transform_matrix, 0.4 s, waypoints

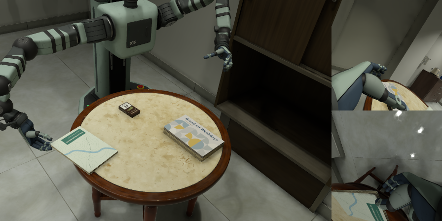R 394 -582 545, 79 61 -10, -8 -6 -99, 30, tips 13 18 105, 18 61 105, 3 60 106, -11 62 102. L 535 88 757, 10 -99 -13, -99 -9 -7, 81, tips 13 10 103, 18 -89 104, 3 -89 105, -11 -90 102. Camera 1216 -830 1340, -57 56 -61, 64 76 10
right matrix: 0.614 -0.082 0.785 0.394 -0.789 -0.058 0.611 -0.582 -0.004 -0.995 -0.101 0.545; gripper: 0.030; thumb: 0.013 0.018 0.105; index: 0.018 0.061 0.105; middle: 0.003 0.060 0.106; ring: -0.011 0.062 0.102
left matrix: -0.055 -0.993 0.101 0.535 -0.138 -0.093 -0.986 0.088 0.989 -0.068 -0.132 0.757; gripper: 0.081; thumb: 0.013 0.010 0.103; index: 0.018 -0.089 0.104; middle: 0.003 -0.089 0.105; ring: -0.011 -0.090 0.102

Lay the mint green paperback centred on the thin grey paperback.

right matrix: 0.628 -0.082 0.774 0.422 -0.779 -0.059 0.625 -0.560 -0.006 -0.995 -0.101 0.545; gripper: 0.016; thumb: 0.013 0.023 0.105; index: 0.018 0.053 0.105; middle: 0.003 0.051 0.106; ring: -0.011 0.054 0.102
left matrix: -0.056 -0.993 0.101 0.535 -0.137 -0.093 -0.986 0.088 0.989 -0.069 -0.131 0.757
